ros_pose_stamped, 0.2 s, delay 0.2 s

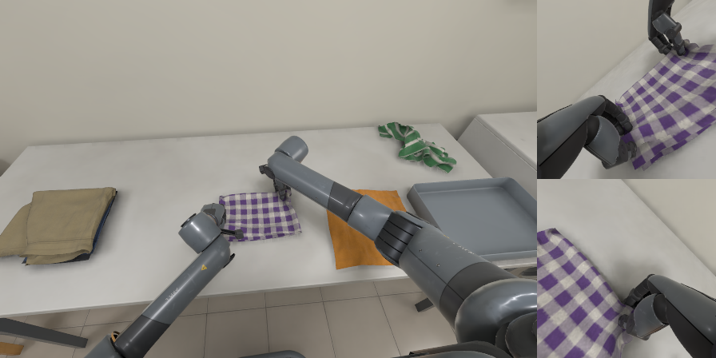R 623 -115 828, -40 -4 -92, 91 9 -40, 0, tips 18 41 122, 24 57 125, 6 58 124, -13 51 121. L 524 98 824, 7 1 -100, -100 3 -7, 20, tips 18 -32 122, 25 -67 124, 6 -70 124, -14 -68 121. Base. Head -7 49. Camera 128 -9 1488, 66 -8 -75, -12 -99 0
right_pose: {position: {x: 0.6229, y: -0.1154, z: 0.8281}, orientation: {x: -0.655, y: -0.727, z: 0.153, w: 0.136}}
right_gripper: {position: 0.0001}
right_thumb: {thumb_x: 0.0175, thumb_y: 0.0411, thumb_z: 0.1221}
right_index: {index_x: 0.0244, index_y: 0.0574, index_z: 0.1250}
right_middle: {middle_x: 0.0056, middle_y: 0.0579, middle_z: 0.1245}
right_ring: {ring_x: -0.0129, ring_y: 0.0511, ring_z: 0.1212}
left_pose: {position: {x: 0.5235, y: 0.0982, z: 0.8240}, orientation: {x: -0.696, y: 0.718, z: -0.019, w: 0.027}}
left_gripper: {position: 0.0205}
left_thumb: {thumb_x: 0.0176, thumb_y: -0.0317, thumb_z: 0.1216}
left_index: {index_x: 0.0254, index_y: -0.0671, index_z: 0.1238}
left_middle: {middle_x: 0.0056, middle_y: -0.0703, middle_z: 0.1237}
left_ring: {ring_x: -0.0145, ring_y: -0.0679, ring_z: 0.1212}
base: {forward: 0.0000, left: 0.0000, turn_left: 0.000}
head: {pan: -0.119, tilt: 0.849}

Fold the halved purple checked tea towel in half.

right_gripper: {position: 0.0000}
right_thumb: {thumb_x: 0.0205, thumb_y: 0.0640, thumb_z: 0.1117}
right_index: {index_x: 0.0224, index_y: 0.0397, index_z: 0.1172}
right_middle: {middle_x: 0.0056, middle_y: 0.0495, middle_z: 0.1206}
right_ring: {ring_x: -0.0131, ring_y: 0.0515, ring_z: 0.1210}
left_pose: {position: {x: 0.5256, y: 0.0990, z: 0.8250}, orientation: {x: -0.696, y: 0.718, z: -0.017, w: 0.030}}
left_gripper: {position: 0.0045}
left_thumb: {thumb_x: 0.0180, thumb_y: -0.0405, thumb_z: 0.1201}
left_index: {index_x: 0.0247, index_y: -0.0603, index_z: 0.1222}
left_middle: {middle_x: 0.0056, middle_y: -0.0649, middle_z: 0.1230}
left_ring: {ring_x: -0.0144, ring_y: -0.0632, ring_z: 0.1212}
